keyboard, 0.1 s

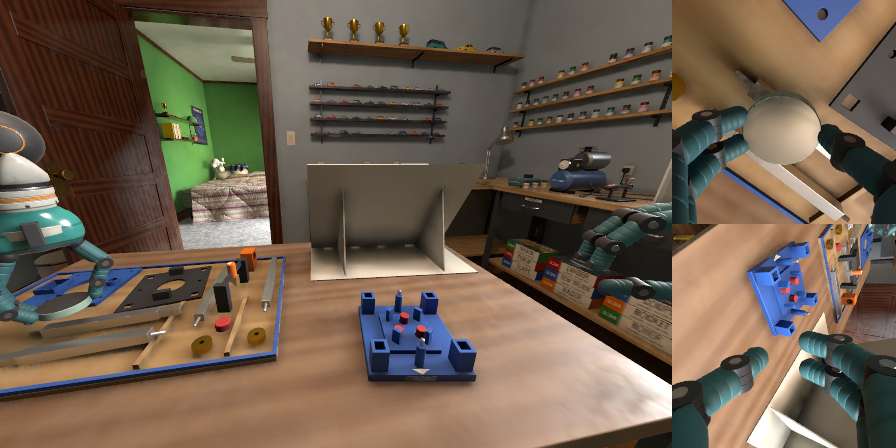R 312 127 229, -75 59 30, -55 -81 22, 22, tips 0 -20 146, 12 19 146, -12 19 146. L -426 217 300, -1 100 0, 63 0 77, 50, tips 0 33 145, 12 -34 147, -12 -33 146. Base. Head 19 17. Camera 286, 0 30 96, 100 0 0

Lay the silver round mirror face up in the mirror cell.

R> x1 L> d24 s1 e2 x14
